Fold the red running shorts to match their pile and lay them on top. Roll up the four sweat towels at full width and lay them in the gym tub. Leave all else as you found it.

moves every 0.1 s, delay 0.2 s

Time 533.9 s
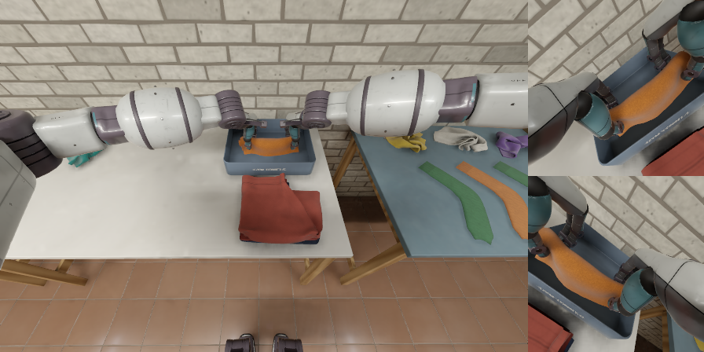C552 R527630401500600503485497599024t522535653i530578654m506581654e626538319 L482630400500600503488503401023t522464653i530421655m506421655e378562315 E500552

R501502527507500500500e493504506 L502502528507500500500e509502506
R501501528507500500500e493506505 L502502528507500500500e509504505
R502503527507500500500e493509505 L501502528507500500500e509506504
R502502528507500500500e492509505 L501502529507501500500e509506504
R500505527507500500500e491511506 L501505528507501500500e510507504
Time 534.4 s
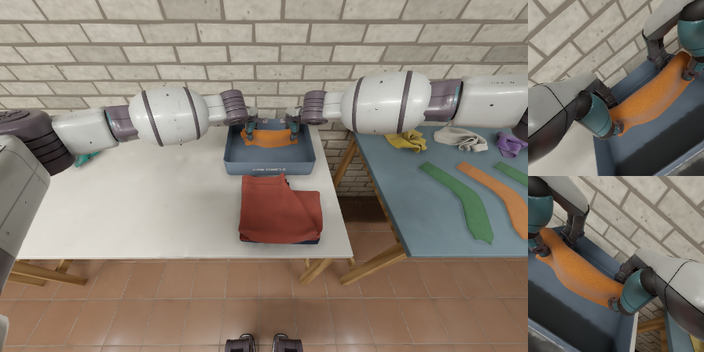C552 R527631415500599514485487598024t522535653i530578654m506580654e623541321 L482631414499599514488513402023t522464653i530421655m506421655e383564318 E500552

R500507527506501500500e490512506 L501507528507500499500e511508504
R500508527506501500500e490513506 L501508527506500499500e511508504
R500511526506500500500e489514506 L501510527506500500500e512510504
R501514525506500500500e489516506 L501513526506500500500e513512504
R501514525506500500500e489518505 L501514525506500500500e513512503
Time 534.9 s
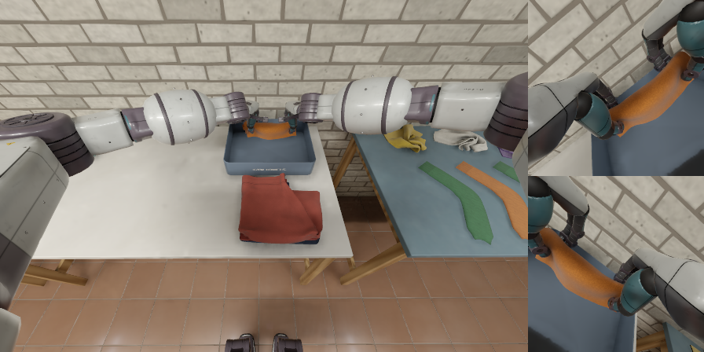C552 R527634431500597524485476596024t522535653i530578654m506580654e617546325 L482634430500597524487524404023t522464653i530421655m506421655e389567321 E500552

R500515524506500501500e488520505 L500515524506500500500e513513503
R500517523506500500500e488521504 L500517523507500499500e514515502
R500520521507500500500e487524503 L500520522507500499500
R500522519507501500500e487525502 L501521520506501500500
R500525516506501500500 L501524517505500500500
